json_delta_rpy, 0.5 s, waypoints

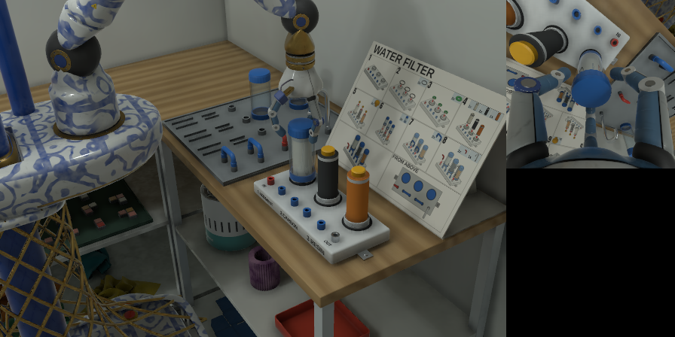R 458 -262 160, 0 1 -100, -6 100 1, 67, tips 0 -42 147, 36 20 146, -36 21 146. Base. Camera -135 -1278 782, 36 77 -52, 89 -45 -6

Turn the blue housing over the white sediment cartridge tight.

{"arm": {"position": {"x": -0.4, "y": 0.4, "z": -0.9}, "rotation": {"roll": 0.0, "pitch": 0.0, "yaw": -0.2}, "grip": 0.38, "thumb": {"thumb_x": 0.0, "thumb_y": 11.4, "thumb_z": 0.0}, "index": {"index_x": -7.5, "index_y": -3.8, "index_z": 0.1}, "middle": {"middle_x": 1.4, "middle_y": -1.3, "middle_z": 0.2}}, "base": {"forward": -0.1, "left": 0.0, "turn_left": 0.0}}
